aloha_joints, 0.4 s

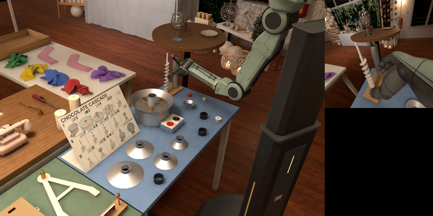R joints -17 12 85 -36 -55 103, 730 108 201, 59 32 -74, 47 -88 0, 61, tips 19 16 149, 31 95 150, 8 97 150, -13 48 79. Torso joints 828. Base. Camera -770 996 1113, 73 -40 -56, -46 -89 3
[-0.297, 0.206, 1.489, -0.628, -0.968, 1.802, 0.53, 0.019, 0.016, 0.149, 0.031, 0.095, 0.150, 0.008, 0.097, 0.150, -0.013, 0.048, 0.079, 0.828, 0.000, 0.000, 0.000]

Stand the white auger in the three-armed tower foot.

[-0.249, 0.235, 1.402, -0.672, -0.842, 1.904, 0.48, 0.020, 0.018, 0.148, 0.031, 0.094, 0.149, 0.008, 0.095, 0.150, -0.013, 0.048, 0.080, 0.828, 0.000, 0.000, 0.000]
